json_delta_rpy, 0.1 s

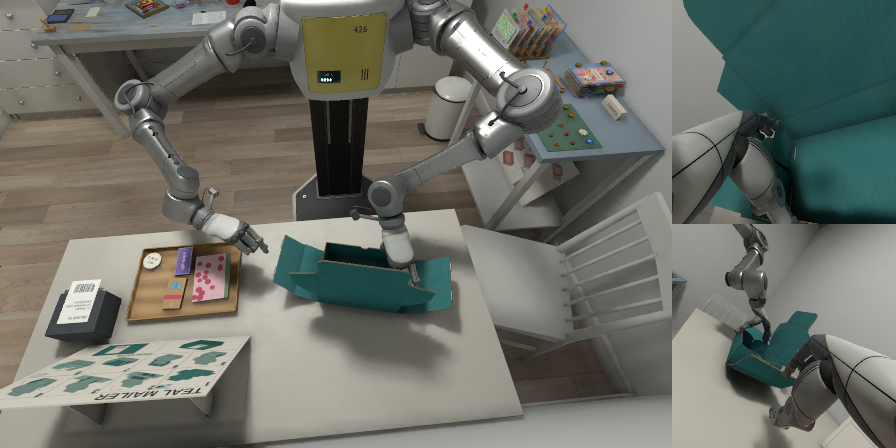R 559 -281 99, 30 48 -82, 43 70 57, 26, tips 14 22 133, 17 79 135, 7 47 79, -11 44 70. L 645 80 63, 11 3 -99, -97 -23 -11, 104, tips 7 27 125, 25 -129 124, 7 -129 125, -11 -129 121. Base. Camera 963 -89 873, -51 3 -86, 8 100 -1

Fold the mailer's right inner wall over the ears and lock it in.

{"right": {"position": {"x": 0.2, "y": 1.3, "z": -11.5}, "rotation": {"roll": 1.1, "pitch": -0.7, "yaw": 0.0}, "grip": 0.29, "thumb": {"thumb_x": 0.2, "thumb_y": 1.5, "thumb_z": 0.2}}}
